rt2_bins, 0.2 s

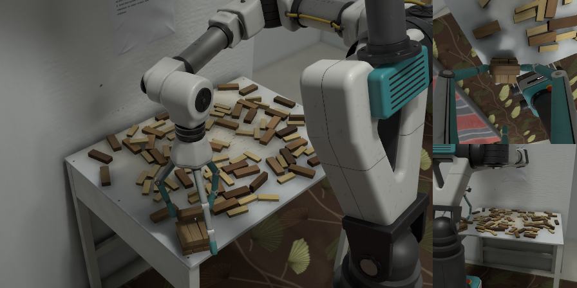R 391 93 76, -7 4 -100, -85 -52 4, 139, tips 0 -45 199, 39 22 199, -119 69 177. Base. Camera -222 681 881, 55 -59 -59, -73 -69 1

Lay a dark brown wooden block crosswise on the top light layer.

0 129 128 121 128 127 126 75 128 128 128 128 128 128 128 128 128 128 128 128
